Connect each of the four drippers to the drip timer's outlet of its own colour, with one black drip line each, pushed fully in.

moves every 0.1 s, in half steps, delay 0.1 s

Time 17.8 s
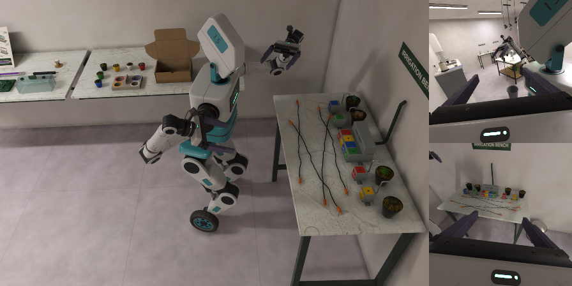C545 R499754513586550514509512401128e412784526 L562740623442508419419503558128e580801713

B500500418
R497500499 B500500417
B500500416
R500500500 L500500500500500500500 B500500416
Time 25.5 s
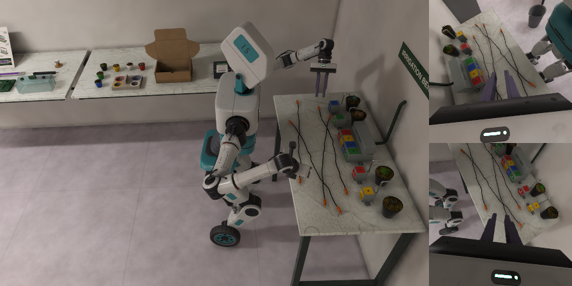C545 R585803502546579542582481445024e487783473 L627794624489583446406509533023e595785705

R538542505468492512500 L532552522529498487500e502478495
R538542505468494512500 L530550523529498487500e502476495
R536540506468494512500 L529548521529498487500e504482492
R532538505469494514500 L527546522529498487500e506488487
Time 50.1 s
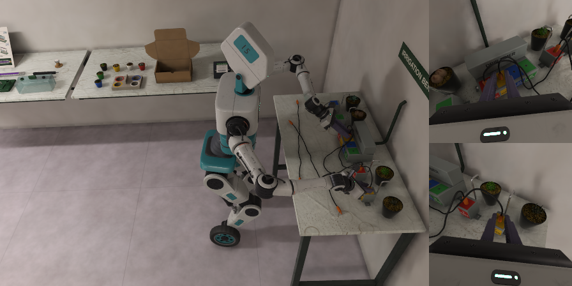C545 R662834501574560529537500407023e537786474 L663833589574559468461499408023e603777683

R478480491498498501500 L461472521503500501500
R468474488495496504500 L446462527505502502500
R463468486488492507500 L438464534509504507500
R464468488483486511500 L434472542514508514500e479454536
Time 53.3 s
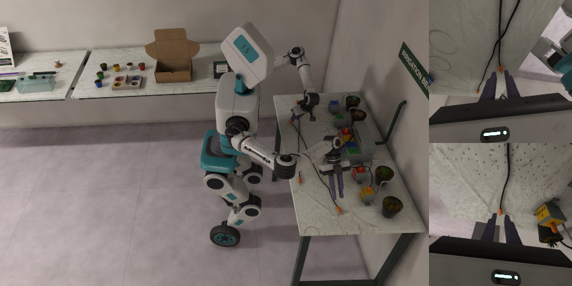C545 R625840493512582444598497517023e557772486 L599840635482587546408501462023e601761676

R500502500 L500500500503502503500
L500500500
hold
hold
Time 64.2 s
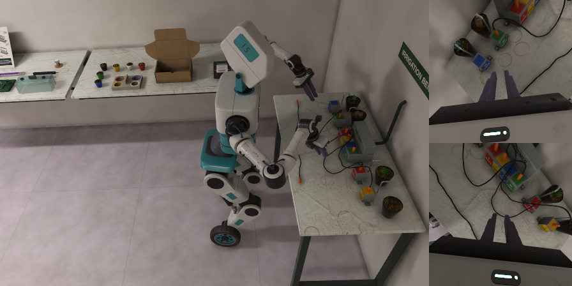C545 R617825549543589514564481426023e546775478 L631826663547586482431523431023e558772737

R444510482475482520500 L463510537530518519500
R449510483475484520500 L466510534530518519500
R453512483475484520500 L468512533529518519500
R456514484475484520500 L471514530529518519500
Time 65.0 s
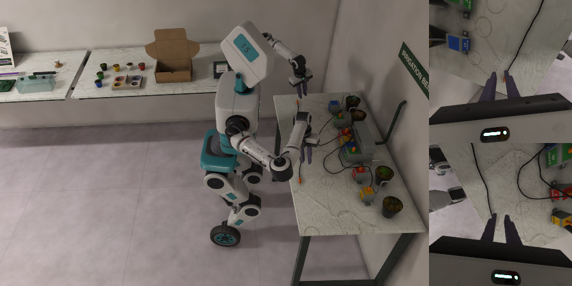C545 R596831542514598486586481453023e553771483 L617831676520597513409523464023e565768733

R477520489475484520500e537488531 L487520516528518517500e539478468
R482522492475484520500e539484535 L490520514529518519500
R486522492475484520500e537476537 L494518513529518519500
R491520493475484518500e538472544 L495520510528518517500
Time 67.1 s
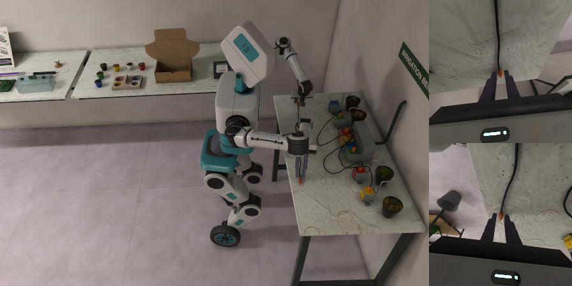C545 R590849533491584447599500484023e573761505 L614849687502583556400500503023e587765713

R500512496 L501514504
hold
R500502500
R500502500500500500477 L500502500500500500477
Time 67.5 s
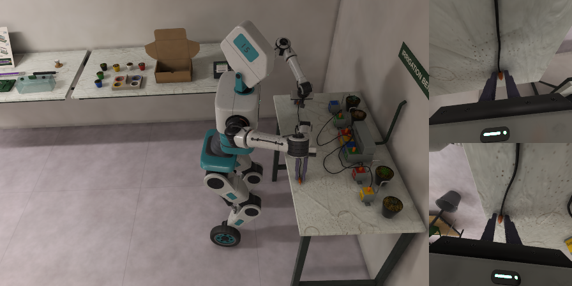C545 R590852532491584447599500484023e573762505 L614852687502583556400500503023e587767714

hold
hold
hold
hold
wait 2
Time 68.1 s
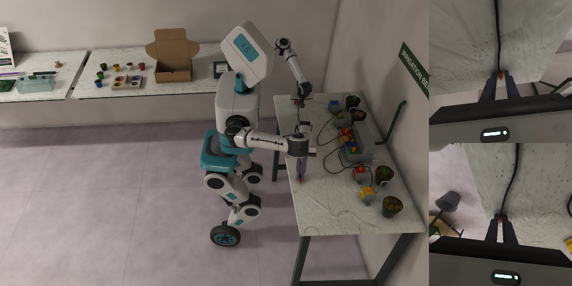C545 R590852532491584447599500484012e573762505 L614852687502583556400500503023e587767714

hold
hold
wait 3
R499490503500502500500 L500492500497498499500
R500472504503502497500 L499476498497496497500
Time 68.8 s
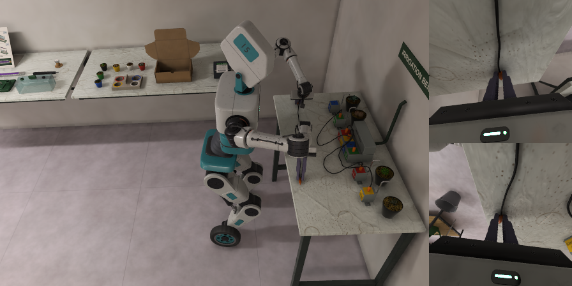C545 R590852532491584447599500484012e573762505 L614852687502583556400500503012e587767714

R500444511510506492500 L500452496491494493500
R500426517515510488500 L499434492485488489500
R505420526520512484500 L500426489480484486500
R511422536523514481500 L501426485477482485500
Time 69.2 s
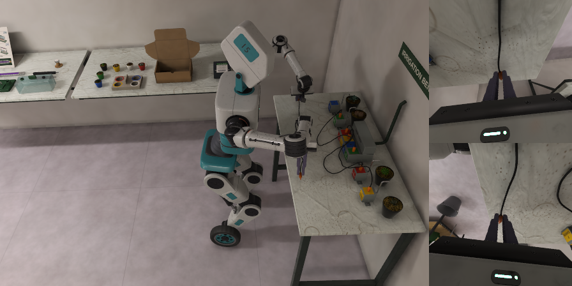C545 R590842535494588453598496479012e568757501 L614843686504586550400505498012e582764718

R517430545523516481500 L504430482477480483500
R523440551523516483500e479472495 L509436478476480481500e464484524
R537452554525516482500e487478500 L517446472474480482500
R549464556526516479500 L526454467474480482500
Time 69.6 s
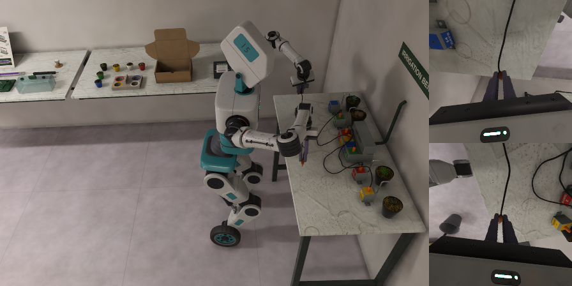C545 R593826544503595469593487467012e561750497 L615828682509593535403517482012e574760725

R556478554524516478500 L538466464476480481500
R562486547524516478500 L545478466476482481500
R567492541526514479500 L550488468474482482500
R569496536526514479500 L554494473474480482500
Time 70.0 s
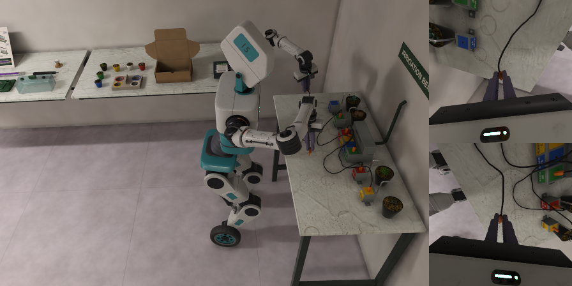C545 R603821554513598484587481454012e561749498 L621820676517596521409524466012e571759726

R569502532525516480500 L554500480476480481500
R570504527524516478500 L553502482475482479500
R570504523526516478500e498518488 L550504486473482480500
R569506519526516479500e497520486 L549504488473482480500
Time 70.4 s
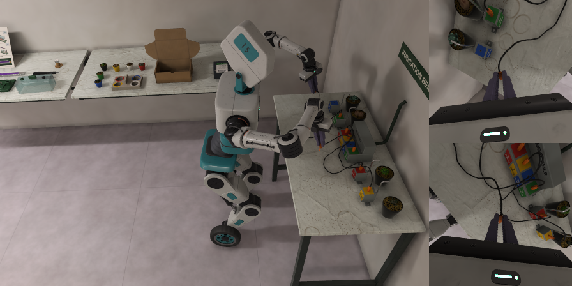C545 R620820562528596502576478439012e563753497 L634819670530595504420527446012e570762728

R568508515525514480500e499524485 L549504488475480479500
R566508512524514478500 L547506489476480481500
R564508510524516478500 L544506492474482482500
R563508509526516478500 L540506494473482480500
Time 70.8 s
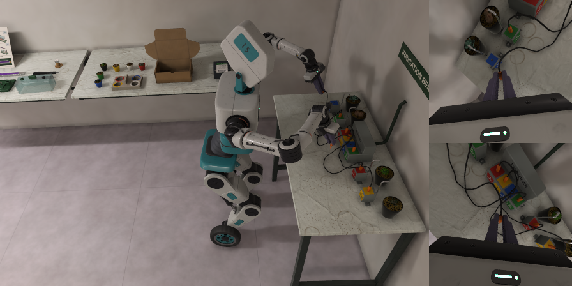C545 R635822566544589515566480427012e563758494 L644820667543590492433526430012e568766731

R561508509526516479500 L538506494475480479500
R560508507525516480500 L538508494476480481500
R559508508524516478500 L537508495476480481500
R555508511524516478500 L535508496473480480500
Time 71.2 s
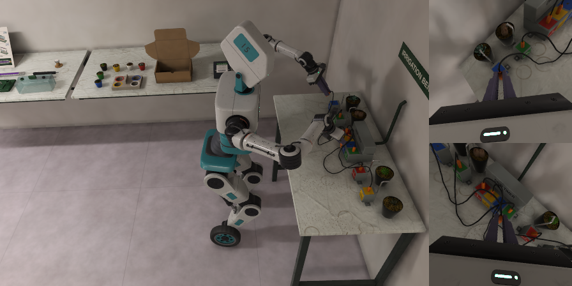C545 R649824568559577524553486417012e563765492 L653822666557580483448520417012e565771734

R549506518524516478500e509534501 L530508495473482480500
R542504527525514480500e513538506 L526510497476482481500
R532504535522512483500e517540511 L525512497476482481500
R524502536518510485500e518536515 L520510497477482483500
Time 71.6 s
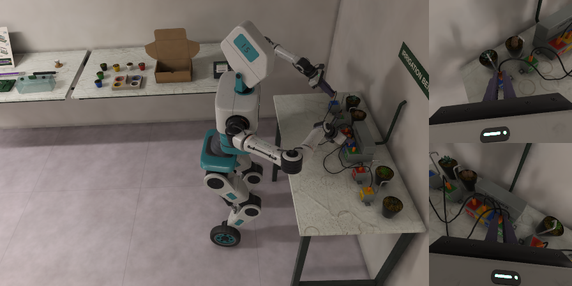C545 R660825572573562529542494409012e565773493 L660824665571567478463509408012e562775736

R516500530511508489500e516524515 L515508499482486487500
R508500521e511516511 L508506499488492492500e498500501
Re506506504 L504502499e498496501
R499500503
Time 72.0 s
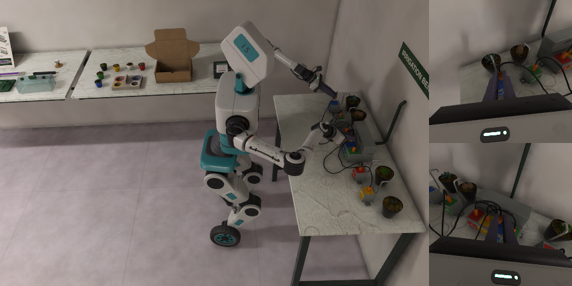C545 R663826578579554530536500407012e569779496 L663826665579557477473500404012e561778736

hold
hold
hold
hold
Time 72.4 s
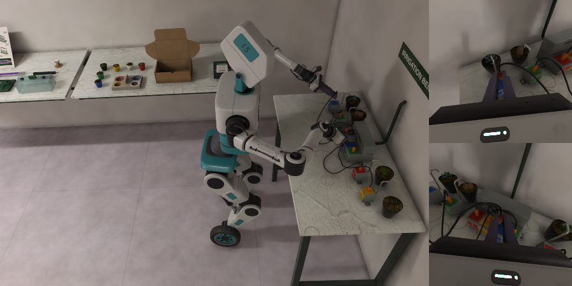C545 R663826578578554530536500407012e569779496 L664826665579556477473499404012e561777736

hold
hold
R502510495502500499500 L502512506
R505520492 L503522507
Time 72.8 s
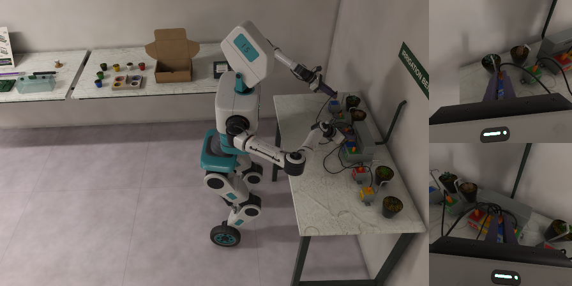C545 R663826578578554530536500407012e569779496 L664826665579556477473500404012e561777736

R504522494 L502524506
R501520497 L500518504502498499500
R500516500 L499516503
R500514500 L500514500500500500500
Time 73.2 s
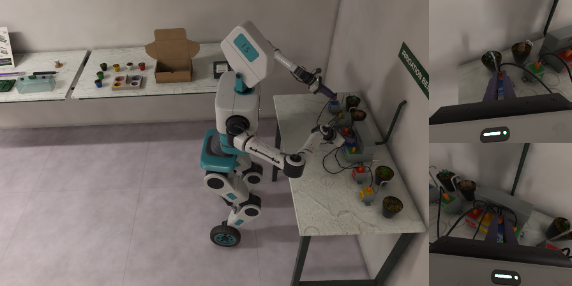C545 R664830577579554531536500407012e569782495 L664830666580556478473500404012e561779736

R500516500 L500514500
R498518501499498503500 L498516501501500502500
R499524498 L498524501502500506500
R497532499498500507500 L498530501
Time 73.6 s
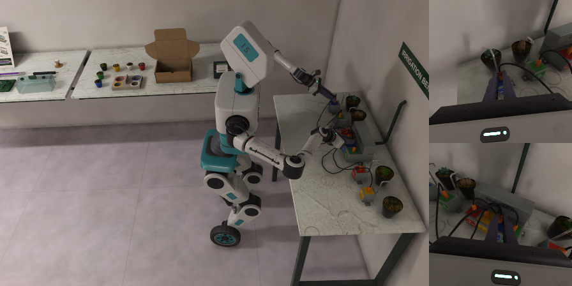C545 R664832577579553531536500407012e569784495 L664832666580556478473500404012e562779736

R497538499e507500508 L497536503501500508500
R497544497497502510500e507502508 L497544503e504506500
R497554497496500512500e507508508 L495550504502498512500e511502496
R495560498 L494552502e514500493
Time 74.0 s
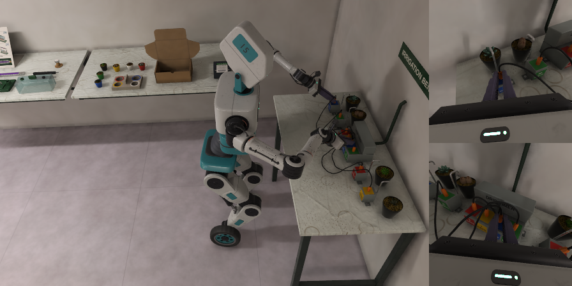C545 R664833577579553531537500407012e569784496 L664835666580556477473500404012e562780736

R495554498496500512500 L494554502e512500493
R495552498 L494550502
R497538499496502512500 L496536501
R497522499497502510500 L496520501502500510500
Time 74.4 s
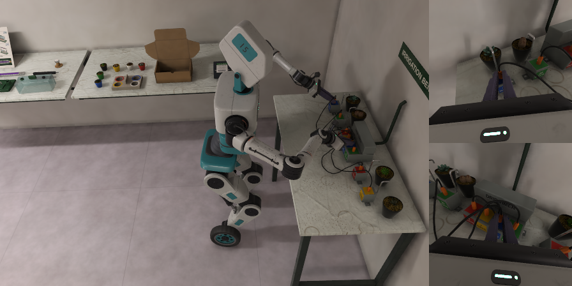C545 R664835577579553531537500407012e569785496 L664835666580555478473501404012e563780736

R500510500500500504500 L498506501500500506500
R500498500501500502500 L500496500499500503500
R502496499500500500500 L500494500500500500500
hold
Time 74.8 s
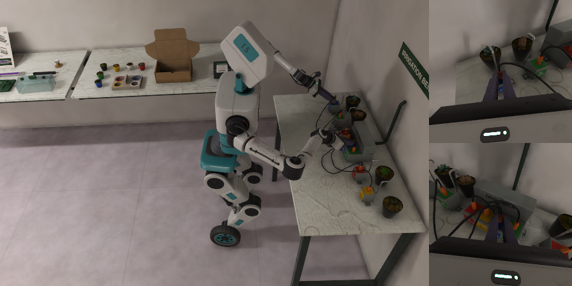C545 R664835577578554531537500407012e569785495 L664835666579557478473500404012e562780736

L500494500499500498500
hold
hold
R500496500499500498511 L500494500499500498511
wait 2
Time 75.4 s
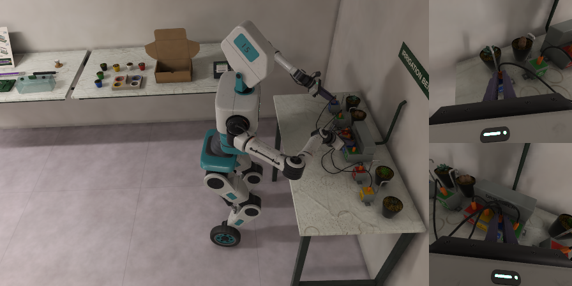C545 R664835577578554531537500407012e569785495 L664835666579557478473500404012e562780736

hold
R497504499 L496504501
R490498495 L491500503
R475484490 L482490504
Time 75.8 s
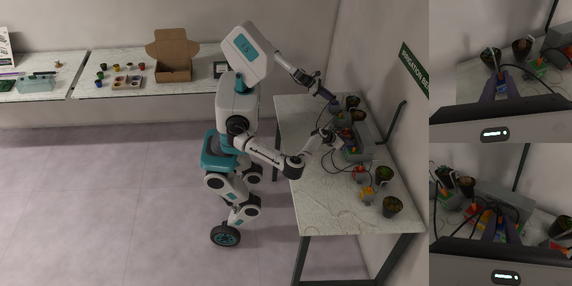C545 R664834577579553531537500407023e569784495 L664834666580556478473500404023e562780736

R456462484e474476469 L469474507
R442446477500500500540 L456462512500500500540
R435436475501500502540 L450454514500500500540
R435432475501500502540e453460464 L452452514501500502540
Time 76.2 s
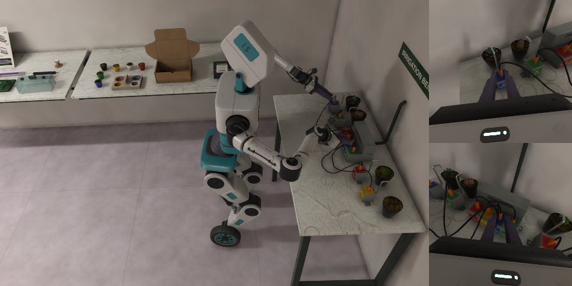C545 R655826574579553531537500407023e563780489 L657829668580556478473500404023e555780739

R440430476500500500540e448458464 L456450512501500502540
R445434478500500500539 L459452511500500500520
R458448484 L470462507
R473466491 L482476503
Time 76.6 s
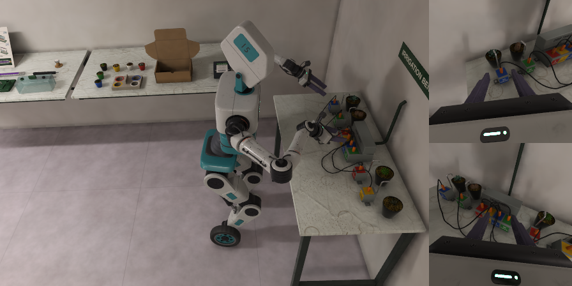C545 R642811568579553531537500407063e552773482 L647818671580556478473500404063e544781742

R490484495 L493490503
L498498501
hold
hold
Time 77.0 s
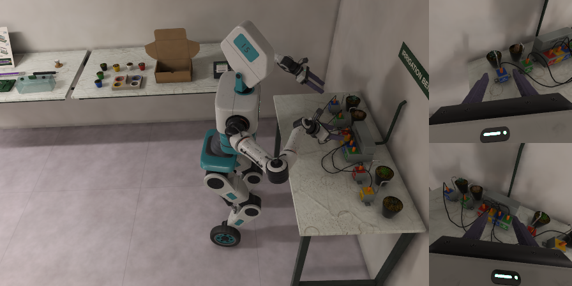C545 R638807567579553531537500407070e549771480 L645815671580556478473500404070e542782743

R500500500
hold
hold
hold
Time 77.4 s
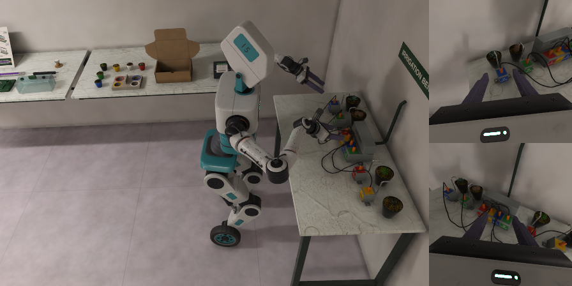C545 R638807567579553531537500407070e549771480 L645815671580556478473500404070e542782743

hold
hold
hold
hold
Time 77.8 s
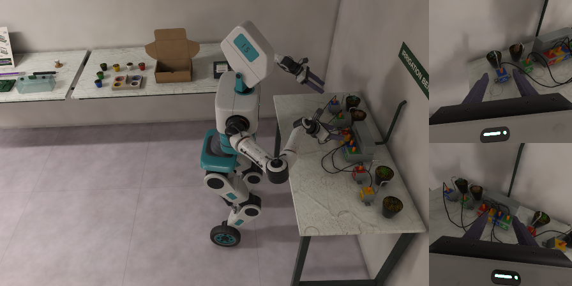C545 R638807567579553531537500407070e549771480 L645815671580556478473500404070e542782743

done
